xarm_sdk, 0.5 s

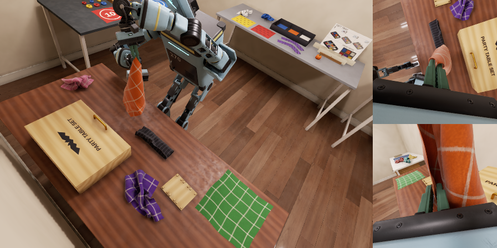R 522 69 265, 49 86 -15, 87 -50 1, 9. L 544 57 453, 2 43 -90, 86 -47 -20, 2. Base. Camera 1074 667 1005, -57 -29 -76, -63 75 19
right.set_servo_cartesian([521.6, 68.6, 265.0, 177.9, -81.6, 62.2])
right.set_gripper_position(73)
left.set_servo_cartesian([543.9, 57.3, 453.0, -167.6, -22.1, 56.3])
left.set_gripper_position(14)
base.move(0.0, 0.0, 0.0)

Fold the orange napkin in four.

right.set_servo_cartesian([519.3, 68.5, 246.5, 177.8, -81.6, 62.8])
right.set_gripper_position(75)
left.set_servo_cartesian([543.9, 57.3, 453.1, -167.5, -22.1, 56.3])
left.set_gripper_position(0)
base.move(0.0, -0.2, 0.0)
